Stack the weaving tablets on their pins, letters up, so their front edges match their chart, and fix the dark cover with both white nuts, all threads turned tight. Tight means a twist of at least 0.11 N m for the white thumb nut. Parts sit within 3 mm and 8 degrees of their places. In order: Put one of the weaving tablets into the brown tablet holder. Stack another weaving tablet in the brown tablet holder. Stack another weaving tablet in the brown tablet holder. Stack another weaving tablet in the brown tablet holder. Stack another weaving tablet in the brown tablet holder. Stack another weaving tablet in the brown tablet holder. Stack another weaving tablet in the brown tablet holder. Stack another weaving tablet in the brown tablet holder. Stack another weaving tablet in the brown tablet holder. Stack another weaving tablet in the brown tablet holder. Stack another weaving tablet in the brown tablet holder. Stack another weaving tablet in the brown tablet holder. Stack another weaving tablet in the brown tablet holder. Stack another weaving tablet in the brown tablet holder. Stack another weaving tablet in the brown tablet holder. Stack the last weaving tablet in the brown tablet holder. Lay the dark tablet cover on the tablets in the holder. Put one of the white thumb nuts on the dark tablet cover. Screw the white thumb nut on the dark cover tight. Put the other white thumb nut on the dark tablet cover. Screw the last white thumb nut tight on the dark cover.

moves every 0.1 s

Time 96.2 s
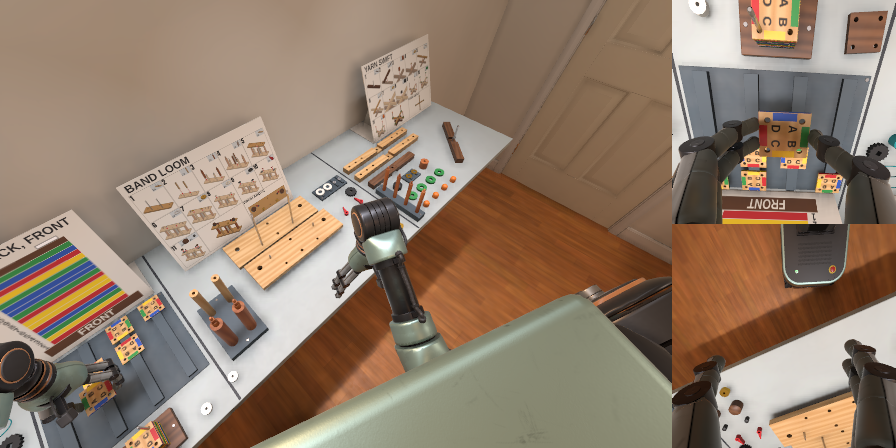C553 R520662328500600500407500463126t500425646i512574647m488574647e545630257 L381670267499600500428500430051t500534646i512466646m488467646e400614192

L546484466
L545490465500501499500
L545497464
L538504469
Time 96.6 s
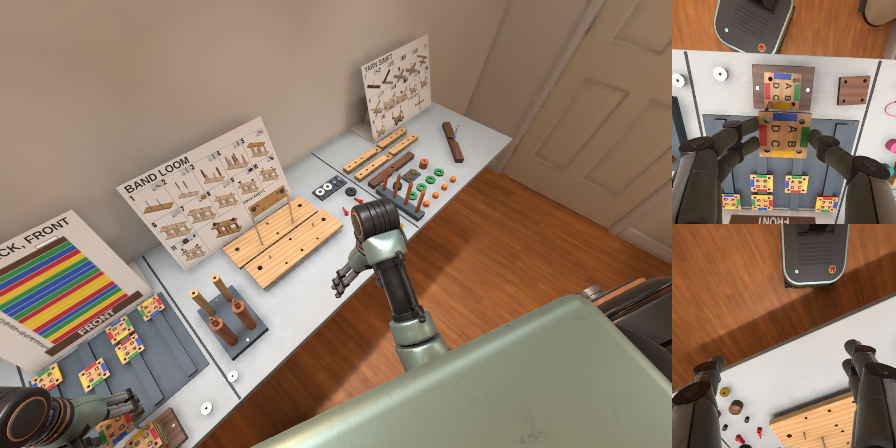C553 R520662328500600500407500463126t500425646i512574647m488574647e545630257 L399667252500600500428500431051t500534646i512466646m488467646e401607175

L528509476
L515508487
L507504495
hold
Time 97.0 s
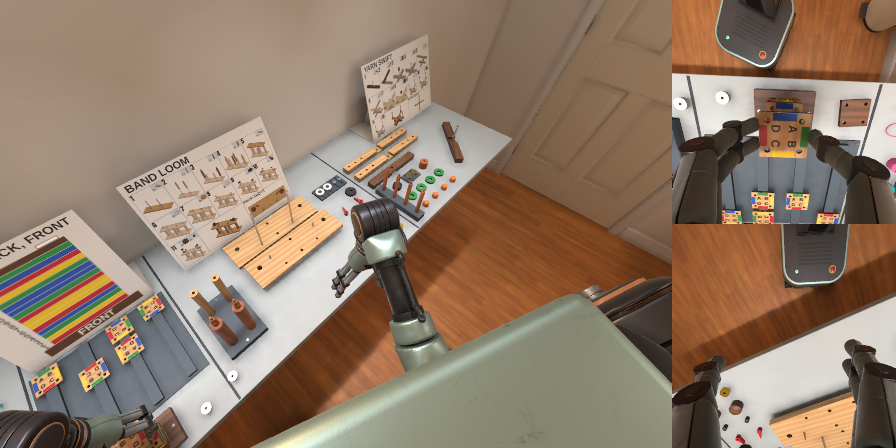C553 R520662328500600500407500463126t500425646i512574647m488574647e545630258 L405669248500600500428500431051t500534646i512466646m488467646e406607169

hold
L500500499
L501501499
L501503499
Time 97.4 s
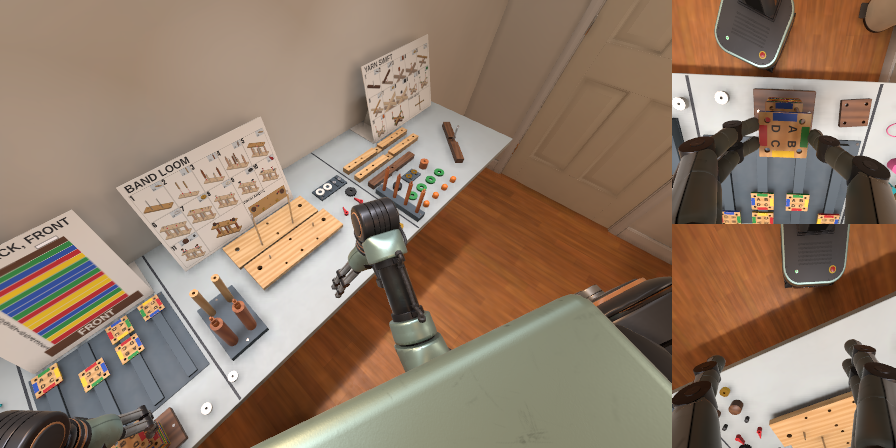C553 R520662328500600500407500463126t500425646i512574647m488574647e545630258 L405670248500600500428500431051t500534646i512466646m488467646e406607169

L501504500499499501500
L501504500
L501504500500500500500
L501504499
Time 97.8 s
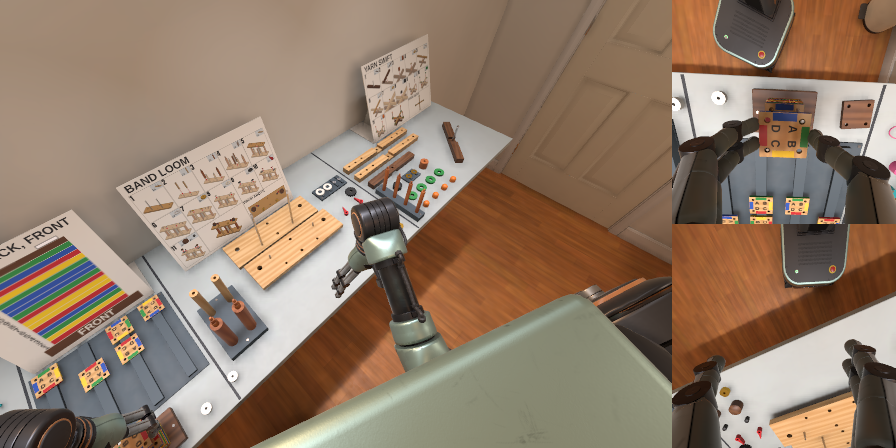C553 R520662328500600500407500463126t500425646i512574647m488574647e545630257 L404672248500600499428500431051t500534646i512466646m488467646e409609169

L501503499
L501503499
L501503500
L501504500
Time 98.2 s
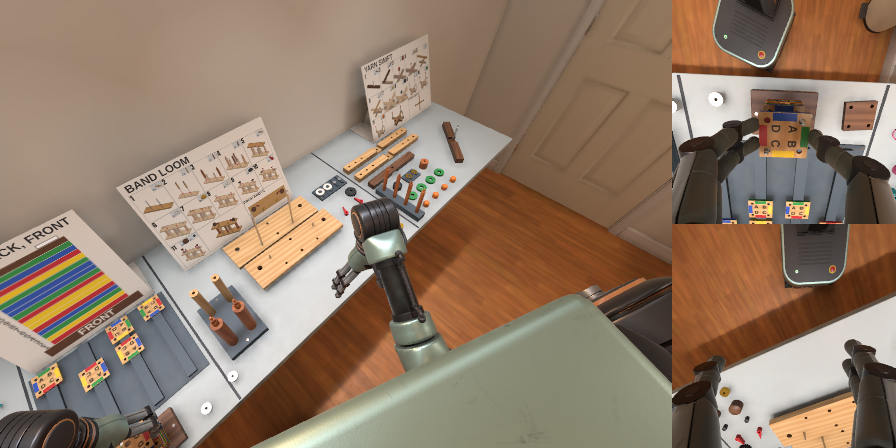C553 R520662328500600500407500463126t500425646i512574647m488574647e545630258 L405674248500600499428500431051t500534646i512466646m488467646e411610169

L501508500
L501512499
L501514499
L501513499t500496499i500503500m500503500
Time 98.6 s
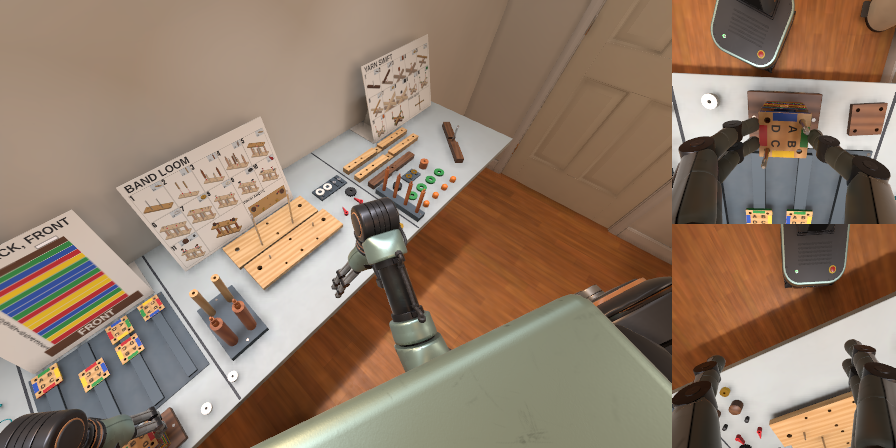C553 R520662328500600500407500463126t500425646i512574647m488574647e545630257 L404679248500600499428500431051t500534646i512466646m488467646e415613170

L501509499t500499500i500501500m500501500
L501504499t500501500i500499500m500499500
Lt500502500i500498500m500498500
Lt500503500i500496500m500496500
